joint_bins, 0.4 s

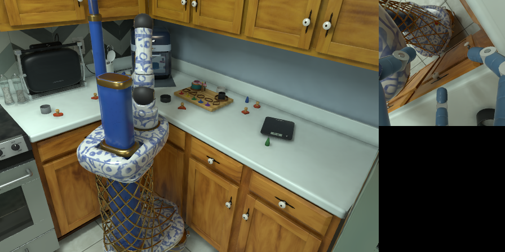R joints -23 14 11 123 8 57 31, 294 198 91, -27 0 -96, 96 -3 -27, 78, tips 0 -47 147, 40 24 147, -41 24 147. Torso joints 580. Base. Camera -1049 -700 795, 81 32 -50, 40 -92 4

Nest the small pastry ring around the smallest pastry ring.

97 140 147 117 140 127 169 139 128 128 128 128 128 128 128 128 128 128 128 128 128
